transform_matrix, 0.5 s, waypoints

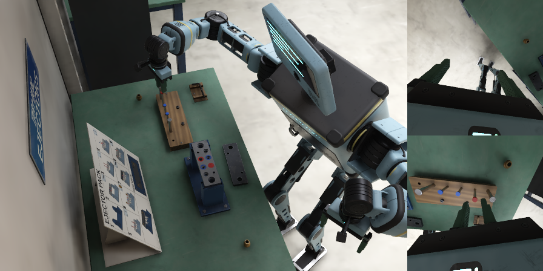R 374 -558 146, 0 0 -100, -7 -100 0, 27. L 387 372 278, -1 0 -100, 17 -99 0, 110. Base. Camera 1078 646 1510, -38 -51 -77, -79 62 -1
right matrix: 0.998 -0.068 -0.001 0.374 -0.068 -0.998 -0.004 -0.558 0.000 0.004 -1.000 0.146; gripper: 0.027
left matrix: 0.986 0.168 -0.010 0.387 0.169 -0.986 0.003 0.372 -0.009 -0.004 -1.000 0.278; gripper: 0.110
base: 0.000 0.000 0.000

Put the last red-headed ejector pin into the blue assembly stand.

right matrix: 0.998 -0.069 0.000 0.374 -0.069 -0.998 -0.004 -0.557 0.000 0.004 -1.000 0.125
left matrix: 0.986 0.168 -0.010 0.387 0.168 -0.986 0.003 0.372 -0.009 -0.004 -1.000 0.277
